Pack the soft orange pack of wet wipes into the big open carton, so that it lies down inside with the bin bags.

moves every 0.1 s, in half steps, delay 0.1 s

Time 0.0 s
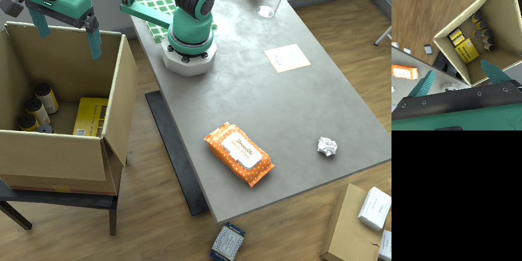C557 R450628380500600500408500539110

hold
R512504498500496500500
R531510496500490500500
R558518491500480500500
R580524488500472500500
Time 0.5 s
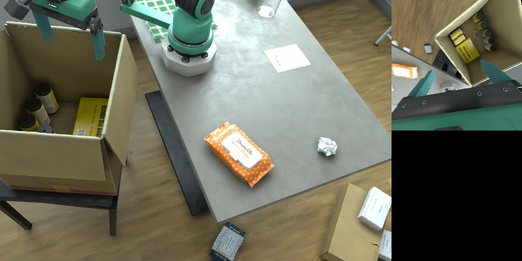C557 R453629379500600500407500536110

R601530485500464500500
R615534483500460500500
R624536480500456500500
R630538481500454500500
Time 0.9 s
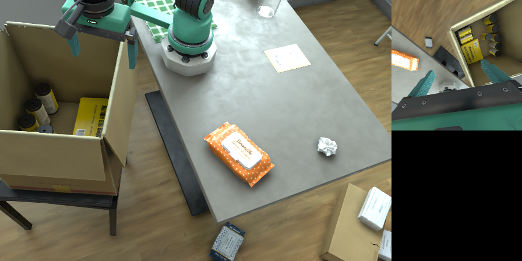C557 R469634376500600500401500517110

R630540481500454500500
R632540481500454500500
R630540481500454500500
R630538481500454500500
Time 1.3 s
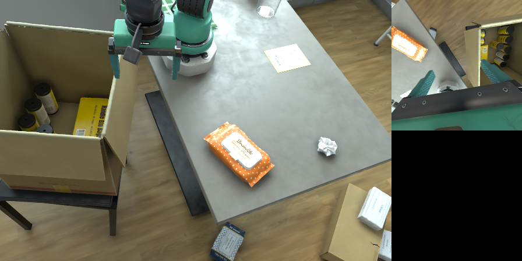C557 R491641373500600500400500490110

R630540481500454500500
R630540481500454500500
R630544479500456500500
R628548478500456500500
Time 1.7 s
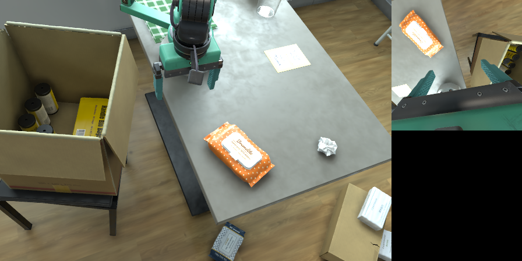C557 R513647370500600500407500464110

R624554478500458500500
R622562476500460500500
R612570474500464500500
R602576473500468500500
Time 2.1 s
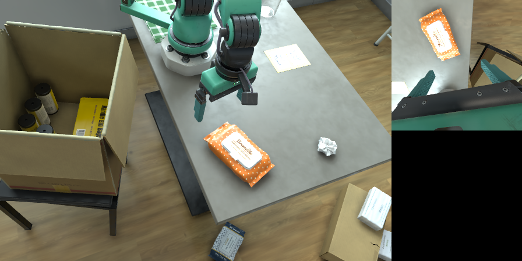C557 R533657366500600500418500443110

R580578474500476500500
R559576478498484500500
R537564483498492500500
R522548487
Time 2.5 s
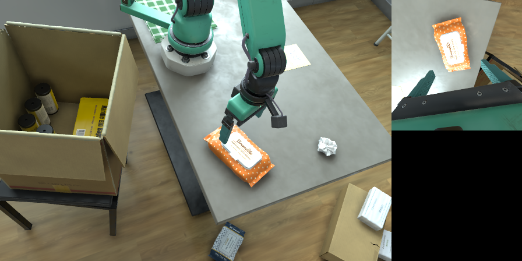C557 R546669362500600500427500432110

R511530491
hold
R500506498
hold
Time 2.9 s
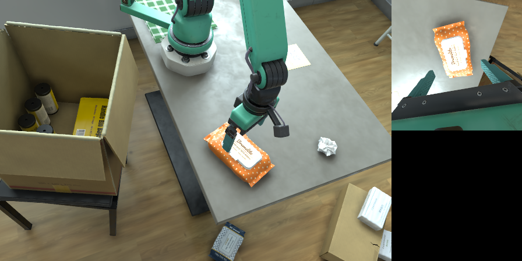C557 R549674360500600500427500432110

hold
hold
R509512491
R518526482
R530546472
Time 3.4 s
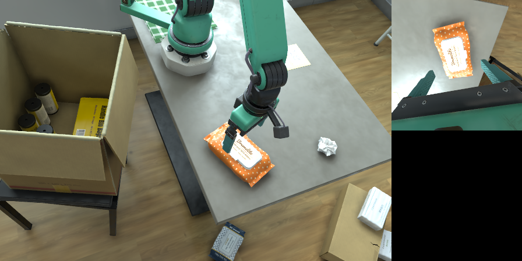C557 R549675360500600500427500432110

R536558468
R534568470
R525572475
R516568484
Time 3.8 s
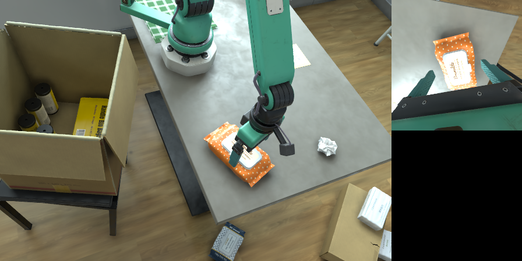C557 R554685355500600500427500432110

R511560489
R507546493
R505534495
hold
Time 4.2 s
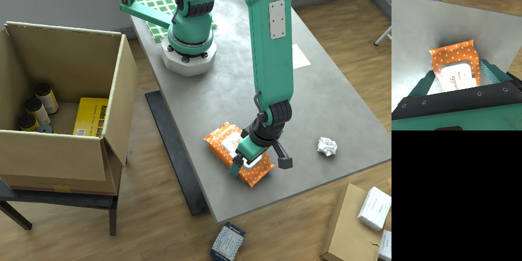C557 R556695353500600500427500432110

hold
R500502500
R500502500500500500460
R500500500500500500460
R500500500500500500460
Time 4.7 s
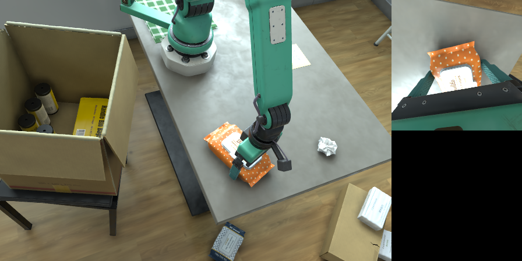C557 R557697353500600500427500432110

R500500500500500500460
hold
hold
hold
